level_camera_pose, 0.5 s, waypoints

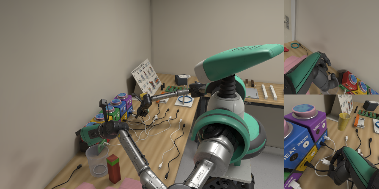R -75 844 1369, -51 86 -9, 25 25 94, 0, tips 17 37 106, 19 52 107, 7 45 62, -10 43 56, -22 42 51. L -246 537 794, -21 46 86, 93 -17 32, 15, tips 18 -26 107, 17 -68 107, 6 -43 74, -10 -40 67, -21 -39 60. Base. Camera 895, -2 43 90, 100 4 0
R481711592449586491525525594000t500500500i500500500m500500500r500500500l500500500 L438634449479546586593483532015t500500500i500500500m500500500r500500500l500500500 B500500500

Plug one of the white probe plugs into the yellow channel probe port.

R475721596450586496534525591000t502514493i502488493m500499501 L438634449480547586593483531015m500501500r500500499l500499500
